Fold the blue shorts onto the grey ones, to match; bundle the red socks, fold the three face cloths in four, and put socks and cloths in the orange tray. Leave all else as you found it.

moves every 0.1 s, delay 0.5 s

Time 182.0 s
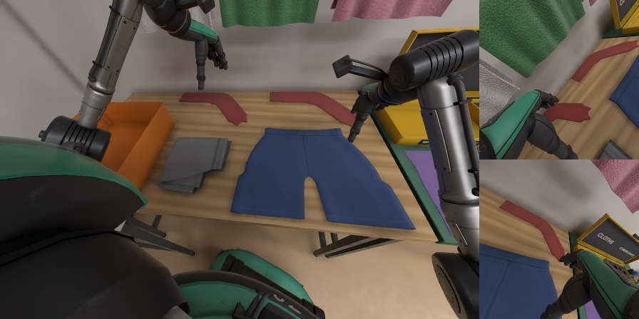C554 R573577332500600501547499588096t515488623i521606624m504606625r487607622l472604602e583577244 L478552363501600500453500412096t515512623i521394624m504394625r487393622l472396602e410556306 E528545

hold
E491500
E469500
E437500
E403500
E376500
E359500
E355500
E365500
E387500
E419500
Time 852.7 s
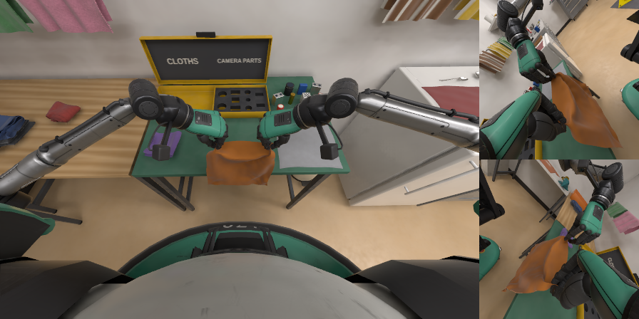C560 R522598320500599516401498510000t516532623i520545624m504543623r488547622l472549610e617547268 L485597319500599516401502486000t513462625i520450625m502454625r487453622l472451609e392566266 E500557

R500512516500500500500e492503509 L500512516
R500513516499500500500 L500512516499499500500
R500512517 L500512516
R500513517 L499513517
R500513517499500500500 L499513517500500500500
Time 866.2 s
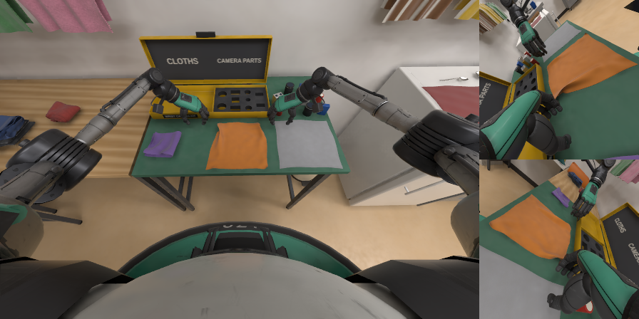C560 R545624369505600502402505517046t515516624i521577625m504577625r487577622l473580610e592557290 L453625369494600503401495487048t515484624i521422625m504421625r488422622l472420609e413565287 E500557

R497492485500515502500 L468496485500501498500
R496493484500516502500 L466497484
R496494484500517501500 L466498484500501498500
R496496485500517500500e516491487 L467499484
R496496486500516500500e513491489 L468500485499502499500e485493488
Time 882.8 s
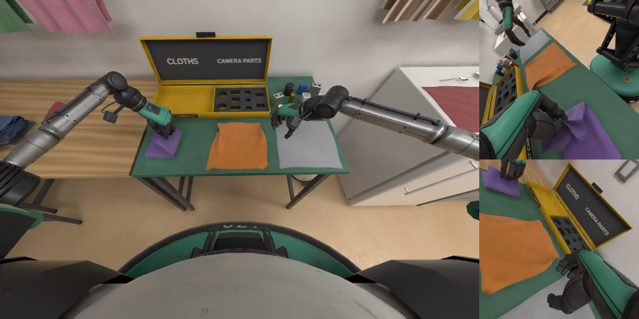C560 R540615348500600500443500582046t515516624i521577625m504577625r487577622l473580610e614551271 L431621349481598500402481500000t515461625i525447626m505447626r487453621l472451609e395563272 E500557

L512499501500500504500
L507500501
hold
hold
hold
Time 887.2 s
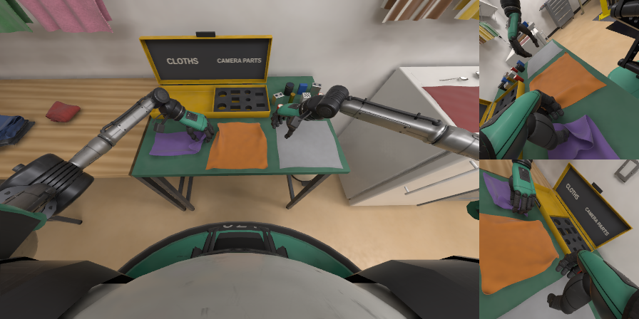C560 R540615348500600500443500582046t515516624i521577625m504577625r487577622l473580610e614551271 L463633350505600500400505500026t515474625i521433625m504433625r487432621l472430609e409574277 E500557

L508500500500500488500
L508499500500500489500
L508498499500500493500
L506496499
L505492499500499501500
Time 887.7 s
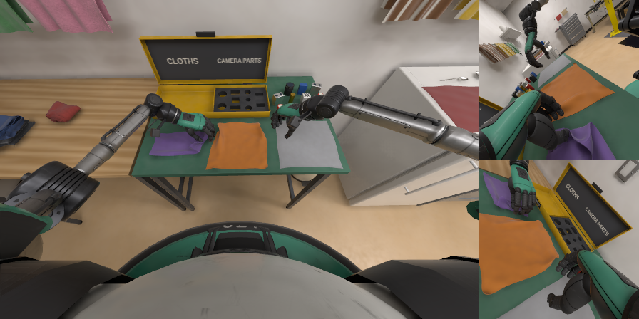C560 R540614348500600500443500582046t515516624i521577625m504577625r487577622l473580610e614551271 L467632351528596500404528500026t515474625i521433625m504433625r487432621l472430609e412577275 E500557

L504489499500499503500
L504485497500498506500
L503484497500497508500
L502489498e490494499
hold
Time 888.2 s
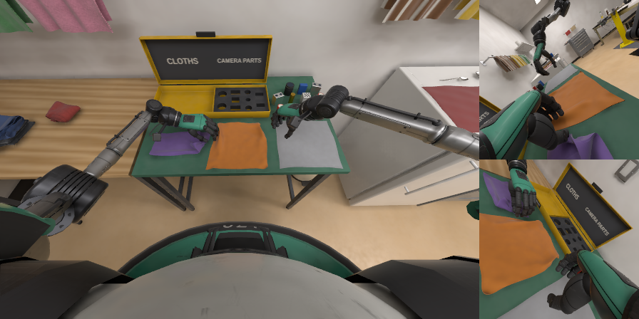C560 R540615348500600500443500582046t515516624i521577625m504577625r487577622l473580610e614551270 L472631350540592500408540499026t515474625i521433625m504433625r487432621l472430609e413579274 E500557

L500499500500500500500
hold
Rt500499500i500501500m500501500r500501500l500501500 Lt500503500i500497500m500497500r500497500l500497500
R500500500500498500500 L500498500500498501500t500508500i500491500m500492500r500491500l500492500
R499500501499497500500 L500496500500495502500t500512500i500487500m500487500r500488500l501489500
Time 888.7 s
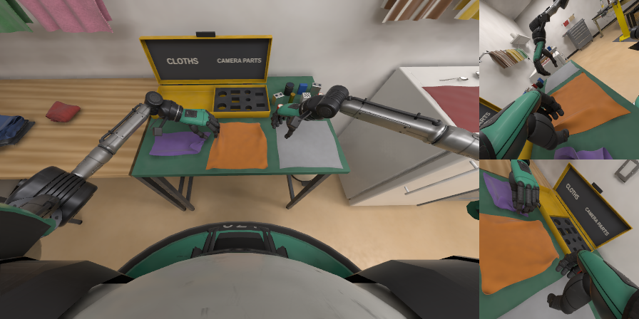C560 R540614348500600500443500582046t515516624i521577625m504577625r487577622l473580610e614551271 L473625350531595501405531496026t515474625i521433625m504433625r487432621l472430609e409577273 E500557

R498501502500497500500 L500495500500493503500t500510500r500490500l500491500
R497501502500496500500 L499495501500492504500l500494500
R498501501500495500500 L499494501499491504500
R498500502500495500500 L500493500499490504500
R498501502500495500500 L500493500499489504500
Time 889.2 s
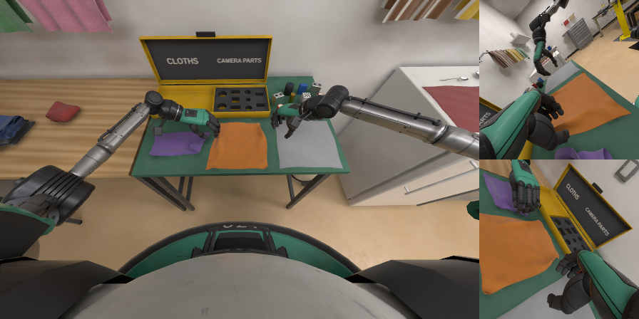C560 R540615349500600500441500581047t515516624i521578625m504578625r487578622l473580610e614551271 L473624350530595502405530494036t515478625i521428625m504428625r487427622l472425609e408577272 E500557

R497501502500495500500 L500494501499489504500
R497501502500495500500 L500494501499488504500
R497501503500494500500 L500495501499486504500
R497501503500493500500 L500496501499485504500
R497501502500493500500 L500496501498485504500
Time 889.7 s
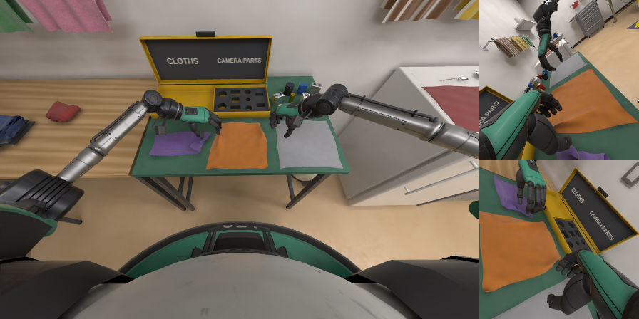C560 R539615350500600500435500576047t515516624i521578625m504578625r487578622l473580610e613551272 L472621350522597505405523478052t515486625i521420625m504419625r487419621l472417609e403575269 E500557

R497501502500494500500 L500496501498485504500
R498501502500494500500 L500497500498484504500
R497500502500493501500 L500498500498484503500
R497500502500493501500 L500498501498483502500
R497501502500494500500 L500498502498483502500
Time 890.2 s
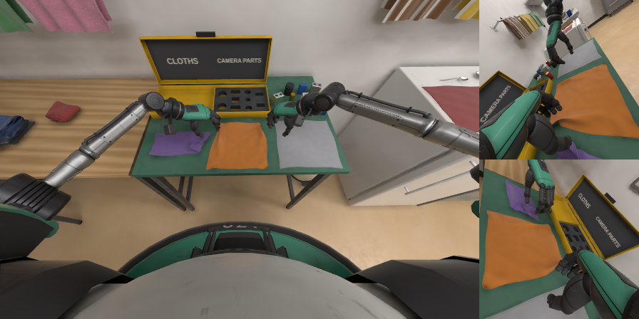C560 R538616351500600500427500568047t515516624i521578625m504578625r487578622l473580610e611551275 L472619351514599507412515455052t515486625i521420625m504419625r487419621l472417609e400574267 E500557

R497501502500494500500 L499498501498483502500
R497500502500494500500 L500498501498484502500
R498500501500494500500 L500499501498485502500
R498500501500495500500 L500500501498486502500
R498500501500495500500 L500500500498487501500
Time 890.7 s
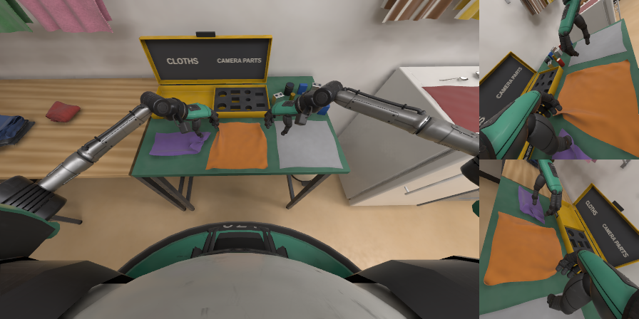C560 R536616352500600500419500559047t515516624i521578625m504578625r487578622l473580610e609552277 L471618351506600506429508430052t515486625i521420625m504419625r487419621l472417609e399574266 E500557

R498500501500496500500 L499499500499488501500
R498500501500497500500e498497503 L499499501499490501500
R499500500500498500500 L500500500499494501500
L500500500
hold
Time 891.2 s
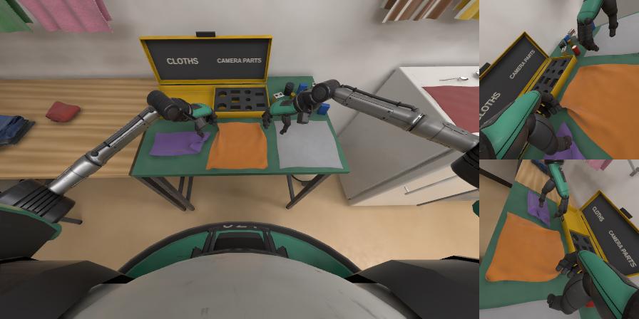C560 R535617353500600499414500550047t515516624i521578625m504578625r487578622l473580610e607553278 L471617352502600503451503413052t515486625i521420625m504419625r487419621l472417609e402577266 E500557

hold
hold
B500505500
B500515500
B500526500
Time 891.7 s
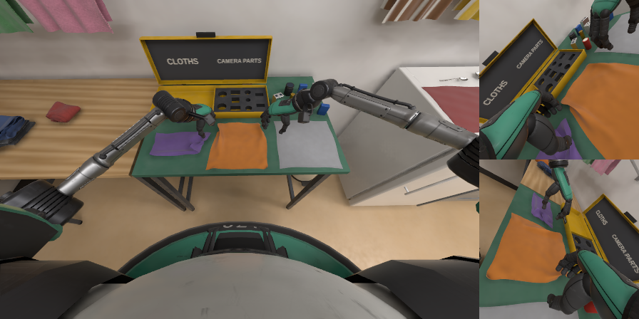C560 R534617353500600499412500547047t515516624i521578625m504578625r487578622l473580610e607553279 L471617352500600501462501407052t515486625i521420625m504419625r487419621l472417609e404578266 E500557

B501535500
B501544499
B501550499
B501555500
B501557500
B500558499
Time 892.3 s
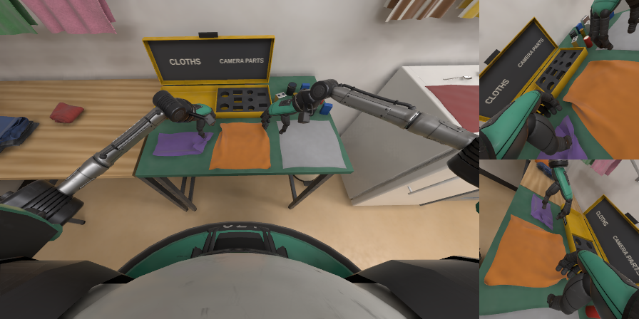C560 R534617353499600499412500547047t515516624i521578625m504578625r487578622l473580610e603553279 L470617352500600501462501407052t515486625i521420625m504419625r487419621l472417609e401578266 E500557

B500557499
B501554500
B501548500
B501540500
B500531499
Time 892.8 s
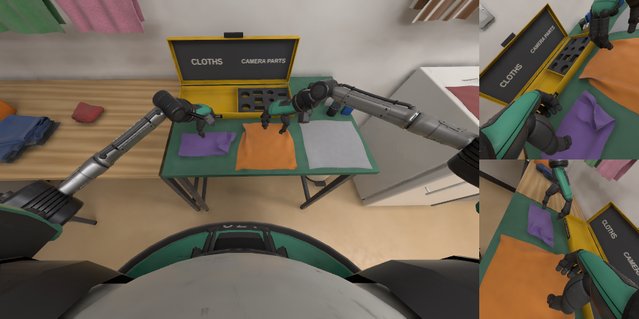C560 R534617353500600499412500547047t515516624i521578625m504578625r487578622l473580610e604553279 L471617352500600501462501407052t515486625i521420625m504419625r487419621l472417609e401578266 E500557

B500520500
B500510500
hold
hold
hold
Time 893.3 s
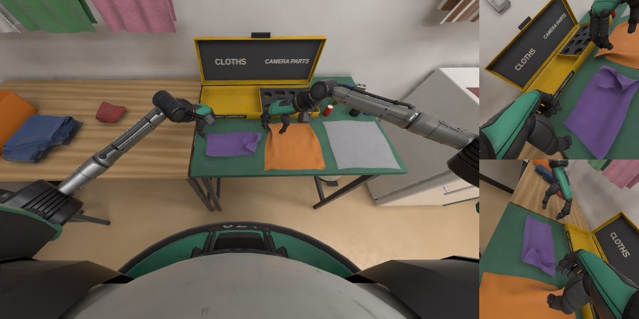C560 R535617353500600499412501547047t515516624i521578625m504578625r487578622l473580610e606553279 L471618352501600501462501407052t515486625i521420625m504419625r487419621l472417609e404578266 E500557

hold
hold
hold
hold
hold
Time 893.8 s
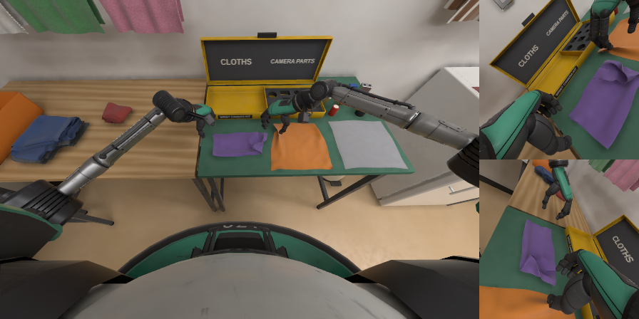C560 R534617353500600499412500547047t515516624i521578625m504578625r487578622l473580610e606553279 L470617352500600501462501407052t515486625i521420625m504419625r487419621l472417609e404578266 E500557

hold
hold
hold
R497501501500498500500 L499500500500504500500t500497500i500501500r500502500l500502500
R494503503500496500500 L497500501500508500500t500493499i500503500m500501500
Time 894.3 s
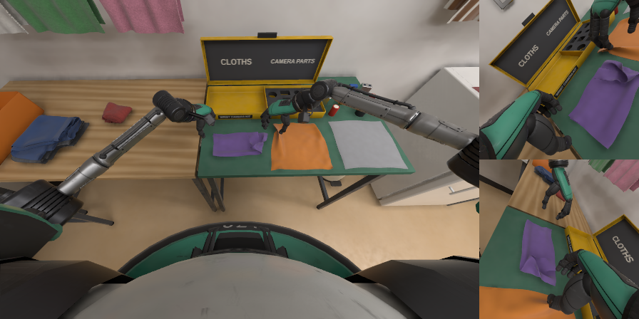C560 R534617353500600499412500547047t515516624i521578625m504578625r487578622l473580610e607553279 L471617352500600501462501407052t515486625i521420625m504419625r487419621l472417609e404578266 E500557

R491504504500494499500 L495500502500510500500t500499500i500502500m500502500l500501500
R490505505500494499500 L495500503500511499500l500501500
R490506505500493499500 L495501502500513499500
R490507505500493499500 L494501502500514500500t500501500
R489507504500492499500 L494501503500516500500
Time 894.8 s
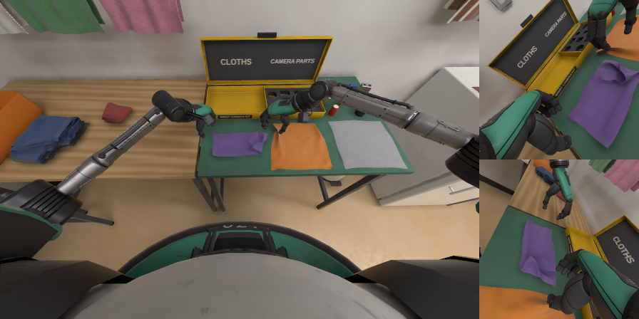C560 R533618354500600499410500544047t515516624i521578625m504578625r487578622l473580610e605553280 L470618352500600501457501410049t515484625i521420625m504419625r487421622l472419609e403577266 E500557

R489508505500492500500 L495501503500516500500
R490509505500491500500 L494502503500516500500
R490510504500491500500 L494501503500517499500
R490510504500492500500 L494500503500517499500
R491511503500492500500 L495500504500517500500
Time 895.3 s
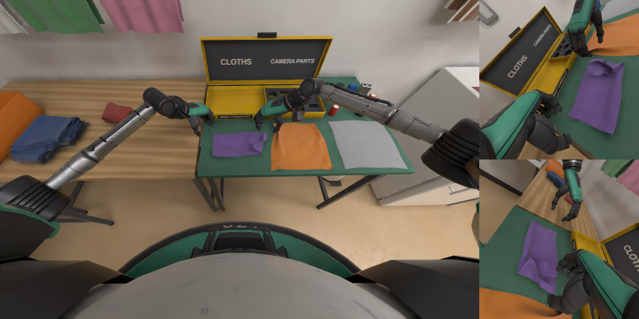C560 R528621356502600499405502532047t515516624i521578625m504578625r487578622l473580610e598556285 L467618354501600501436501423048t515485625i521422625m504421625r487421622l472419609e400574268 E500557

R492511503500492499500 L495501503500516500500
R493510503501493500500 L496502503500515500500
R494510502501494500500 L496502503500514500500
R495510501500494500500 L496501502500513500500
R495509501500495500500 L496500502500511500500
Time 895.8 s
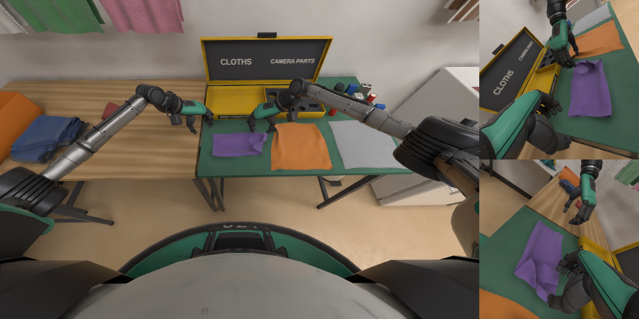C560 R523627359502600499401502517047t515516624i521578625m504578625r487578622l473580610e589559290 L465619355502600501416502447048t515484624i521422625m504421625r487421622l472419609e401572271 E500557

R496507501500496500500 L497500502500509500500
R498504500500497500500 L498500501500505500500
R499501500 L500500500
hold
hold
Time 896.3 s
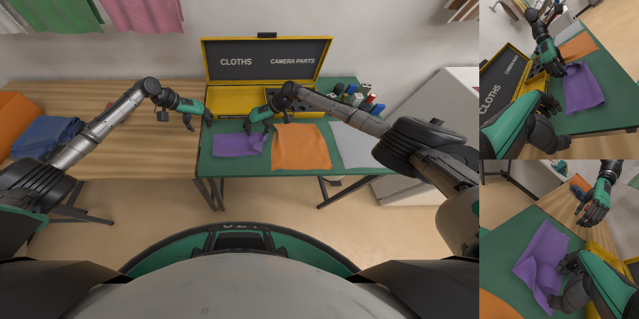C560 R519632360502600500400502505047t515516624i521578625m504578625r487578622l473580610e582562292 L462620357502600501405502469048t515484624i521422625m504421625r487421622l472419609e404571275 E500557

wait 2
R500501500
R500502500
R500502500
R501502500
R501503500t501501500
R500503500501501500500
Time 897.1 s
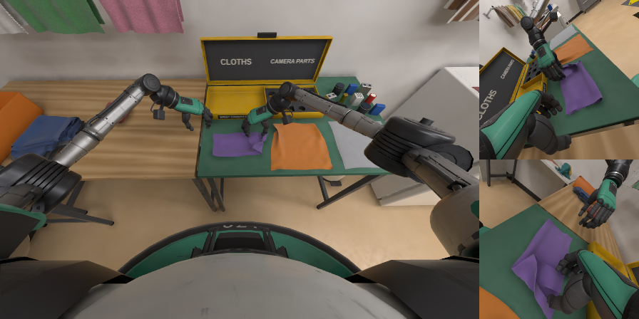C560 R519634360503600500400503503047t515516624i521578625m504578625r487578622l473580610e580562293 L462620357502600501404502474048t515484624i521422625m504421625r487421622l472419609e405570276 E500557

R500502500
R501502500
L500500500
R500500500
hold
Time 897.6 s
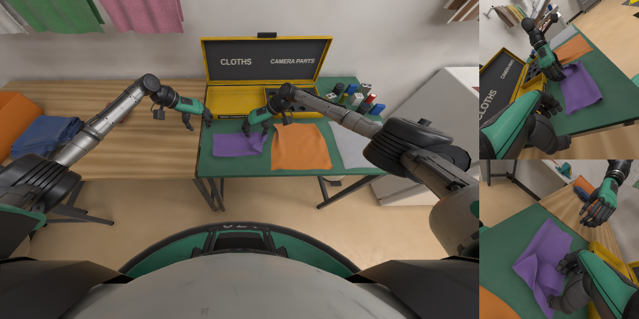C560 R519635360502600500400502503048t515515624i521578625m504578625r487578622l473580610e580563292 L462620357502600501404502473048t515484624i521422625m504421625r487421622l472419609e405570276 E500557

hold
hold
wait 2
R500500500499500500500
R500500500499500501500
hold
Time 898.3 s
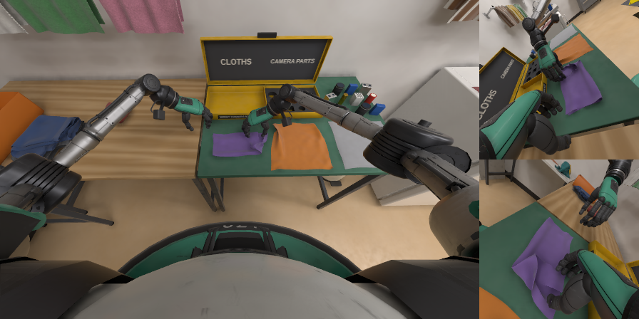C560 R519635360502600501400502504047t515516624i521578625m504578625r487578622l473580610e580563292 L462620357502600501404502473048t515484624i521422625m504421625r487421622l472419609e405570277 E500557

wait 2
R499500500t500505500i500495500m500495500r500495500l500497500
R497500500
R496500500500500499500t500505500r500495500l500497500
R497500500t500504500i500496500m500495500r500495500l500496500
R497500500t500504500i500496500m500495500r500495500
R496500500t500504500i500496500r500495500l500496500
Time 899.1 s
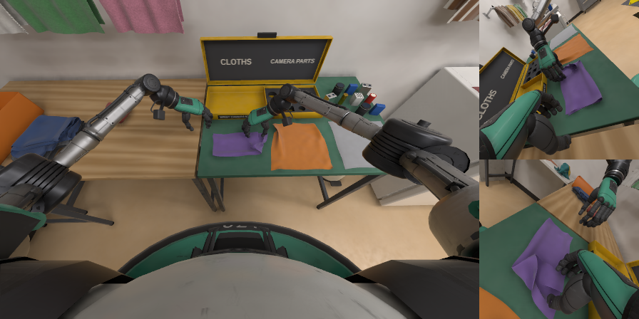C560 R519635360501600500400501504047t515516624i521578625m504578625r487578622l473580610e579563292 L462620357502600501404502473048t515484624i521422625m504421625r487421622l472419609e405570277 E500557

R496500500t500504500i500496500m500495500r500495500l500496500
R496500500t500504500i500496500m500496500r500495500l500496500
R497500500500500499500t500505500i500496500m500496500r500495500l500496500
R497500500t500505500i500496500m500496500r500495500l500495500
R496500500t500505499i500496500m500496500r500495500l500495500
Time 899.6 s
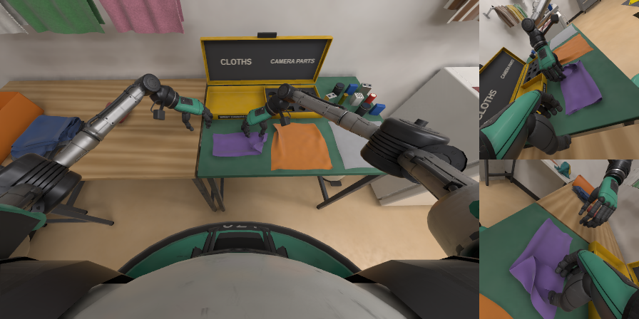C560 R517635360502600500400502504033t515523624i521570625m504570625r487570622l473575610e578563293 L462620357502600501404502473048t515484624i521422625m504421625r487421622l472419609e405570277 E500557

R496500500t500505499i500496500m500496500r500495500l500494500
R496500500t500505500i500496500m500496500r500495500l500494500
R496500500i500496500m500496500r500494500l500494500
R496500499500500499500t500503500i500495500m500496500r500494500l500494500
R497500499t500505500i500495500m500496501r500494500l500494500
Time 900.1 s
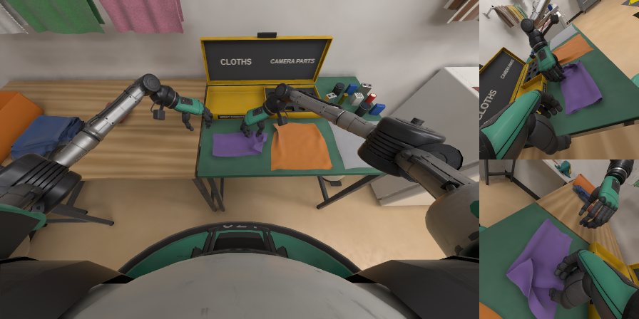C560 R515635360503600500400503503021t515528625i521564625m504564625r487562622l472568610e577563293 L462620357502600501404502473048t515484624i521422625m504421625r487421622l472419609e405570276 E500557

Rt500505500i500495500m500496501r500494500l500494500
Rt500505500i500495500m500496501r500494500l500494500
R500500500t500505500i500495500m500495500l500494500
Rt500506500i500494500m500494500l500494499
Rt500507499i500494499m500494499
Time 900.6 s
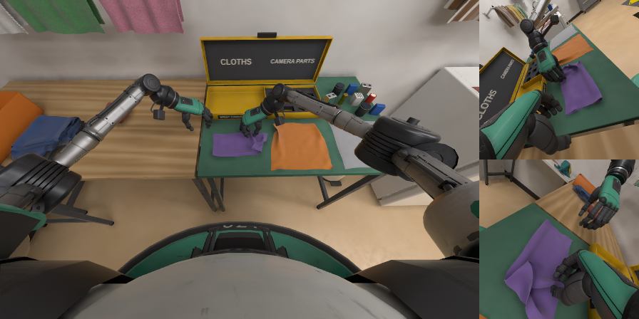C560 R513635360504600500400504503009t515533624i521558625m504557625r487554622l472559610e575563294 L462620357502600501404502473048t515484624i521422625m504421625r487421622l472419609e405570276 E500557

Rt500508499i500494498m500494499
Rt501516495i499492497m500495497
Rt502527490i498487495m500493496
R501501500t503535484i498482492m501491495
Ri498482492
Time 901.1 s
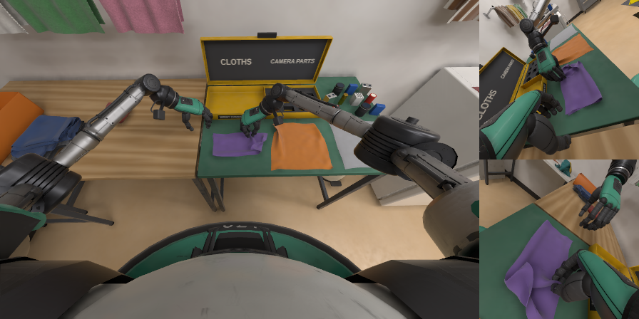C560 R513635360504600500400504503001t515536626i521553626m504552627r487547622l472550609e575563294 L462620357502600501404502473048t515484624i521422625m504421625r487421622l472419609e405570277 E500557

hold
hold
hold
R500495499500500501500
R500489499500501502500
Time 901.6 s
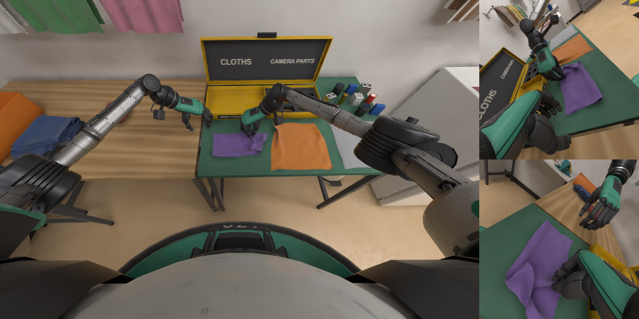C560 R513635360504600500400504504000t515539626i519552626m504549625r487547622l472549609e575563294 L462620357502600501404502473048t515484624i521422625m504421625r487421622l472419609e405570277 E500557

R500485498500501503500
R500484497500501503500
R501484496500502502500
R501485495500503501500
R501486491500504500500
R502486487500504500500
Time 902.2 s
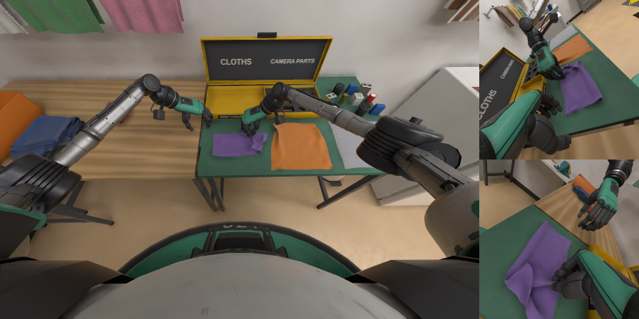C560 R513632360502600500400502504000t515539626i521552626m504549626r487547622l472549609e578562293 L462620357502600501404502473048t515484624i521422625m504421625r487421622l472419609e405570276 E500557

R504486483500504500500
R505487480499505500500e524491491
R505489478499506500500
R505491477500506500500
R506496477500506500500
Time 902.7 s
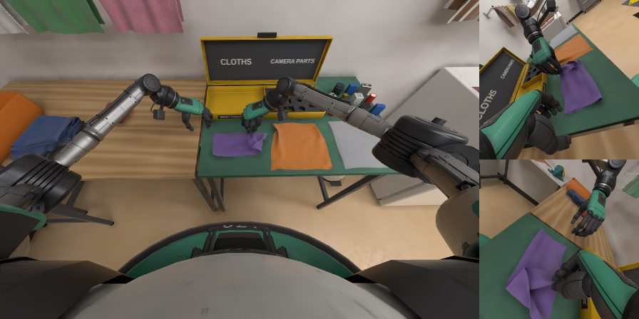C560 R513624357500600500400500509000t515539625i521552626m504549626r487547622l472549609e587560291 L462620357502600501404502473048t515484624i521422625m504421625r487421622l472419609e405570276 E500557

R506499478499506500500
R506500478499506500500
R506501479500506500500
R507502479500507500500
R507502479499507500500
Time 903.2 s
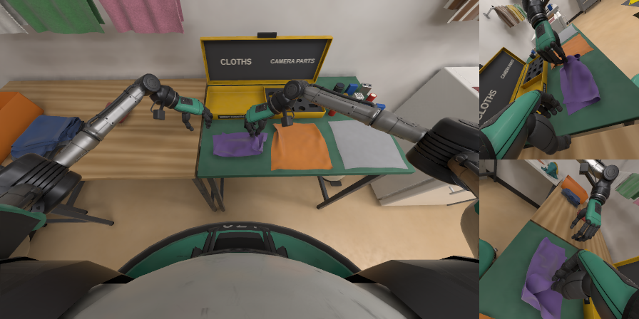C560 R516619346500600501402500519000t515539625i521552626m504549626r487547622l472549609e599557284 L462620357502600501404502473048t515484624i521422625m504421625r487421622l472419609e405570276 E500557

R507501481499506500500
R506502482500505500500
R506503483500505500500
R505505485500506500500
R505506486499506500500
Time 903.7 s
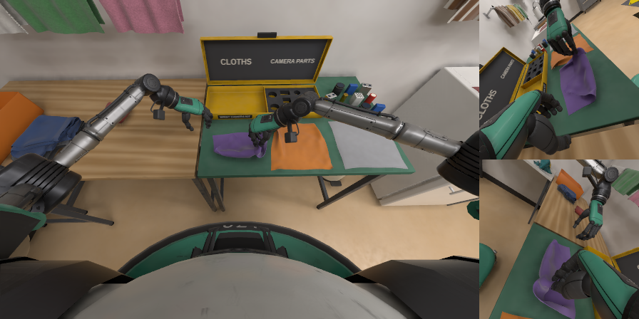C560 R519619334500600500405500531000t515539625i521552626m504549626r487547622l472549609e608556277 L462620357502600501404502473048t515484624i521422625m504421625r487421622l472419609e405570276 E500557

R504506488500505500500
R503506489500504500500
R503505491500503500500
R502503495500502500500
hold
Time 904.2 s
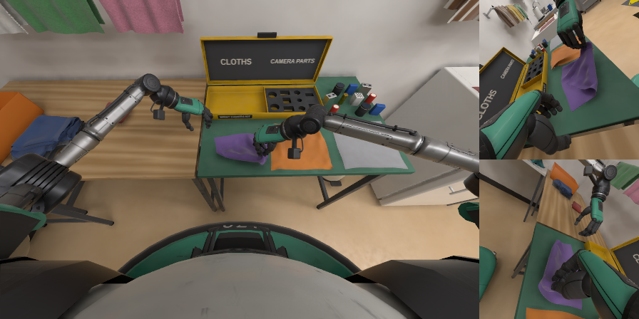C560 R522621326500600500409500541000t515539625i521552626m504549626r487547622l472549609e613555270 L462620357502600501404502473048t515484624i521422625m504421625r487421622l472419609e405570276 E500557

hold
hold
R500502499t504532485 L506502498500501500500
R499504499t502520491i500492496m500501498r499508501l498507502 L513505497500502500500
R499506499t501495498i501513501m499513500r499520501l498520502 L518507496500503500500
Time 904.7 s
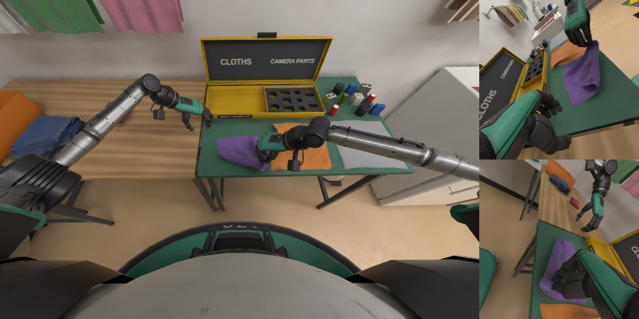C560 R524624321500600500411500546000t515539625i521552626m504549626r487547622l472549609e614555267 L462620357502600501404502473048t515484624i521422625m504421625r487421622l472419609e405570277 E500557

R499506499500501500500t500477499i500523500m500525501r499527500l500527501 L518507496500504500500
R499506499t500473499i499522499m500521500r500520500 L519508495500504500500
R499505499t499478500i499517498m500515499r502509499 L518508495500504500500
R499504499t500491500i500507499m500508499r501507499l501507499 L517508496500503500500
R499503499t500498501l501505499 L515508496500503500500
R500502500500499500500 L513508496500503500500
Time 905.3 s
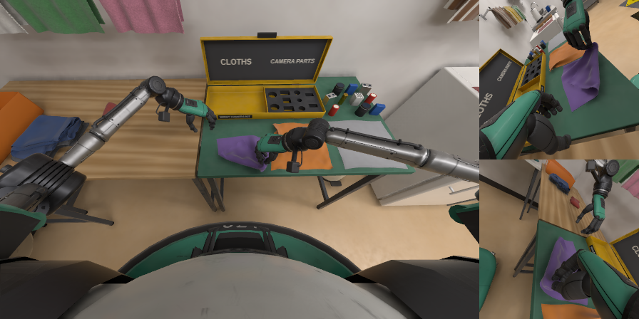C560 R523625321500600500411500546002t516540624i522558626m504556625r486559623l470561611e614556267 L468622356502600501403502477048t515484624i521422625m504421625r487421622l472419609e408572278 E500557

Rt500501500 L512508496500503500500
R501500500500499500500 L511507496500503500500
R501500499500498500500 L509507497
R502500500500498500500 L507507498500501500500
R502499500500498500500 L505506498500501500500
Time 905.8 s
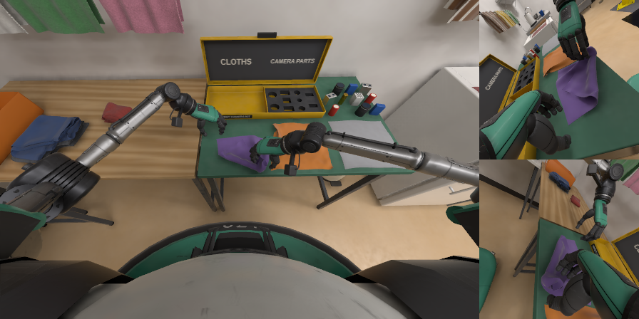C560 R523628321500600500412500547048t515514624i521578625m504578625r487578622l472580610e613557267 L476626353502600500401502483048t515484624i521422625m504421625r487421622l472419609e413574279 E500557

R502497502500497500500 L504505499
R503494504500496500500e501493504 L503504500
R504490507500496500500 L502503500
R505488509500495500500 L501503500
R505487509500495500500 L501502500
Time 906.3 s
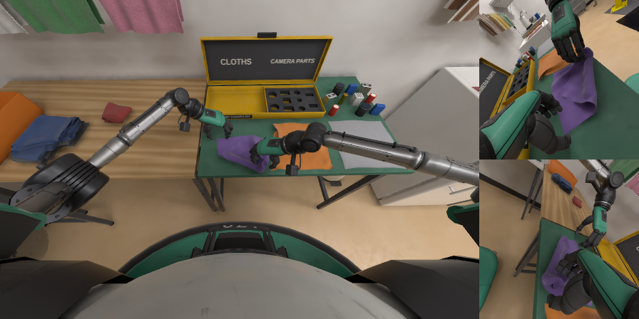C560 R524628321500600500410500544048t515515624i521578625m504578625r487579622l472581609e614557267 L481630352502600500401502487048t515484624i521422625m504421625r487421622l472419609e416576280 E500557

R504486509500495500500 L501502500
R504486509500495500500 L501501500
R504489508500496500500
R502493505500498500500 L500500500
hold
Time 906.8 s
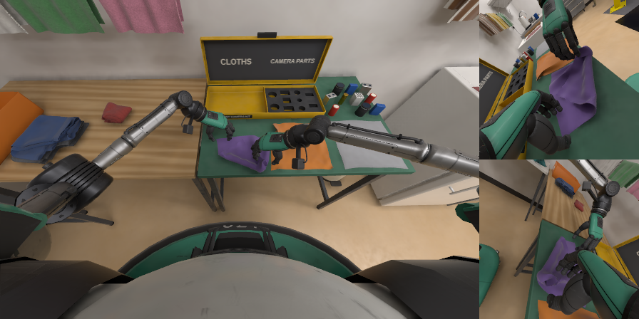C560 R525624324500600500407500537048t515515624i521578625m504578625r487579622l472581609e614553269 L483633352502600500401502487048t515484624i521422625m504421625r487421622l472419609e417576280 E500557

hold
hold
L500500499
L501502499
L501503499
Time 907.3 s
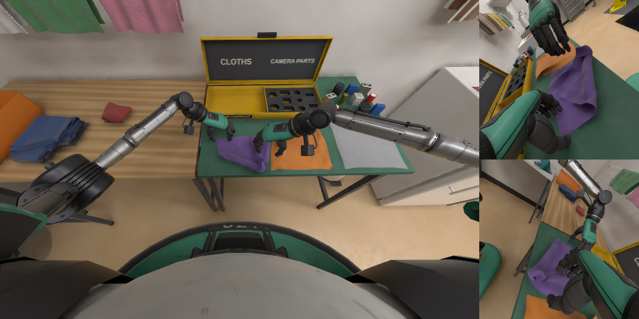C560 R527618327500600500405500531048t515515624i521578625m504578625r487579622l472581609e614552270 L483633352502600500401502487048t515484624i521422625m504421625r487421622l472419609e417576280 E500557

L502504499
L501504499
L501504499
hold
hold
hold
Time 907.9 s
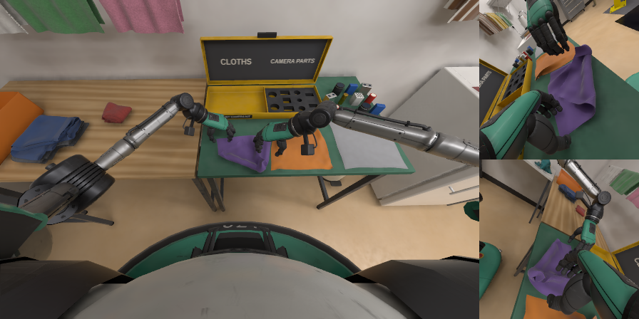C560 R527618327500600500405500531048t515515624i521578625m504578625r487579622l472581609e614552270 L483634352502600500401502487048t515484624i521422625m504421625r487421622l472419609e417577279 E500557

L500501500
L500502500
L501503500
L500504500
L500505499
hold
